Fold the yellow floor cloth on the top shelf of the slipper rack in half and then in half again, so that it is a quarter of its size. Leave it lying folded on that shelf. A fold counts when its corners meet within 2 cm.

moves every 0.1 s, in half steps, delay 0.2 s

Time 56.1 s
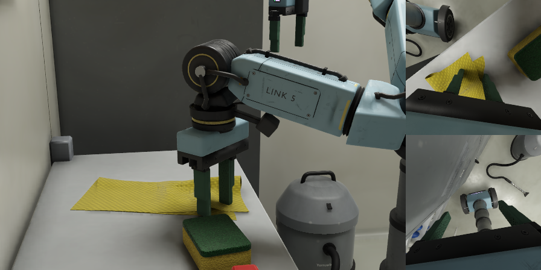C518 R550551581500600499561500579110e598511637 L502590439501600501436501423042e572550416

L502506500
hold
L502504500
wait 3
L500506500
hold
hold
L500504500
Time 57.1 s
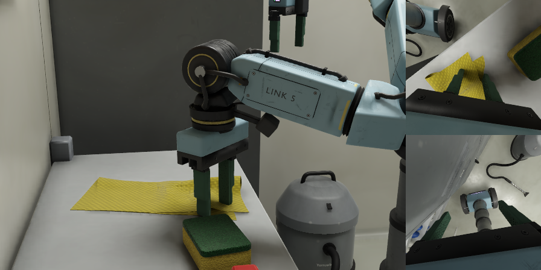C518 R550551581500600499561500579110e598511637 L502590439501600501436502423042e572550416

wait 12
L502506500
hold
L500504500
hold
hold
hold
hold
hold
hold
L504506504500500500504
L508506506500500500514
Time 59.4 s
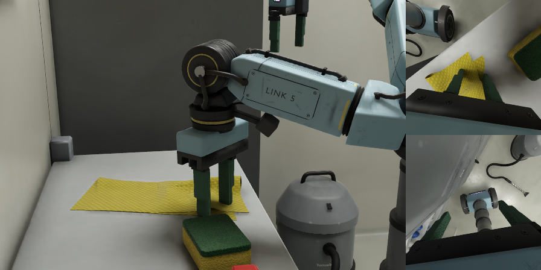C518 R550551581500600499561500579110e598511637 L502590439501600501436502423042e572550416

L508504506
L504504504
L502496502
L506488500
